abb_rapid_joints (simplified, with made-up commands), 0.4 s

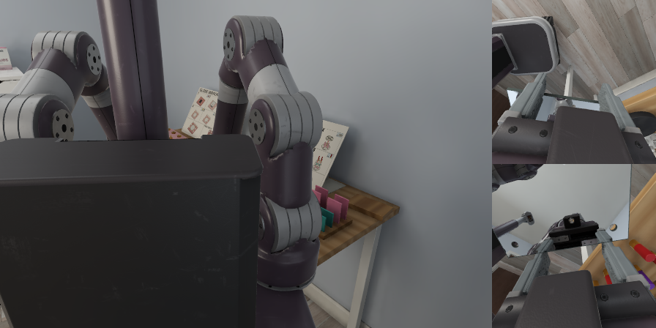R joints -19 6 30 121 10 22 -65, 329 -84 121, 2 8 -100, 96 -27 0, 80. L joints -6 5 43 98 8 36 74, 392 135 124, -2 -8 -100, 96 -27 0, 80. Torso joints 627. Base. Camera -382 -75 600, 91 -10 -40, -10 -99 1
T_ROB_R: MoveAbsJ [-18.7,5.7,29.7,120.5,10.1,21.9,-65.1], v10, fine, tool0;
T_ROB_R: g_MoveTo 80.1;
T_ROB_L: MoveAbsJ [-6.0,4.8,42.8,97.6,7.9,35.7,74.0], v10, fine, tool0;
T_ROB_L: g_MoveTo 80.2;
Set_torso [626.8];
Set_base [0.0,0.0,0.0];

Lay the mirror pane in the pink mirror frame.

T_ROB_R: MoveAbsJ [-18.9,5.7,29.7,119.8,12.6,21.7,-66.7], v80, fine, tool0;
T_ROB_R: g_MoveTo 80.0;
T_ROB_L: MoveAbsJ [-6.3,4.6,43.0,97.8,10.0,35.9,72.5], v60, fine, tool0;
T_ROB_L: g_MoveTo 80.0;
Set_base [-0.1,13.3,1.3];
